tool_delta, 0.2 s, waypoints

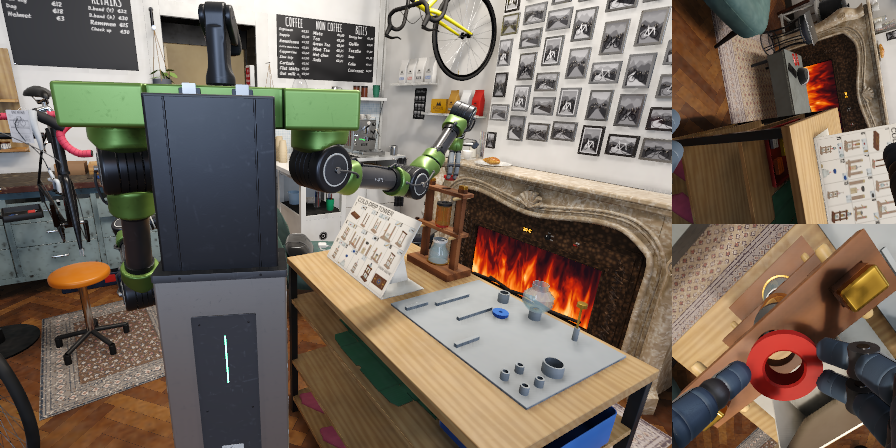R 445 258 1458, -2 100 1, -14 0 -99, 42, tips 0 -30 145, 12 29 146, -12 28 146. L -535 474 1402, 62 40 68, 55 -84 0, 126, tips 0 75 145, 12 -74 147, -12 -74 147. Base. Camera 657, 1 31 95, 100 -2 0

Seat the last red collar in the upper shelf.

R492491524500500500485t500509498i500493499m500494498 L500500500500500500500 B500500500
